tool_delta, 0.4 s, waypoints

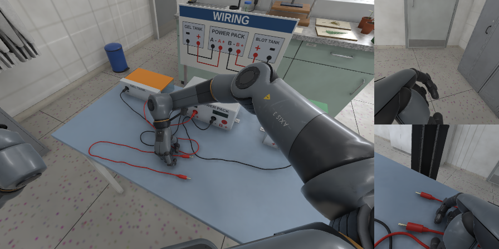R -45 569 327, 38 92 -5, -30 7 -95, 13, tips 17 26 108, 26 66 109, 6 44 75, -13 40 67. L -524 457 168, -52 71 47, 54 -15 83, 13, tips 17 -26 107, 26 -67 109, 6 -44 75, -13 -40 67. Base. Head -12 49. Camera 568, 0 75 66, 100 0 0

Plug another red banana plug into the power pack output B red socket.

R529492515502501498501t500500500i500500500m500500501r500500500 L500500500500500500501t500500500i500500500m500500500r500500500 E501500
